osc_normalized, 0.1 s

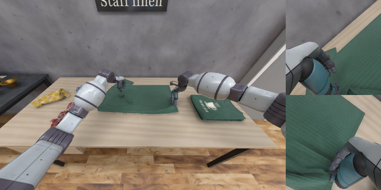R 753 -274 835, -50 1 -87, 87 1 -50, 0, tips 23 52 151, 29 70 153, 6 61 153. L 885 194 890, 7 -2 -100, -96 26 -7, 30, tips 21 -33 154, 30 -83 155, 6 -83 154. Base. Head 0 43. Camera 198 0 1451, 73 0 -68, 0 -100 0

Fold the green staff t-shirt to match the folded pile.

[0.000, 0.000, 0.000, 0.000, 0.000, 0.000, 1.00, 0.000, 0.000, 0.000, 0.000, 0.000, 0.000, 0.000, 0.000, 0.000, 0.000, 0.000, 0.000, 0.000, 0.000, 0.000, 0.49, 0.000, 0.000, 0.000, 0.000, 0.000, 0.000, 0.000, 0.000, 0.000, 0.000, 0.000, 0.000, 0.000, 0.000]
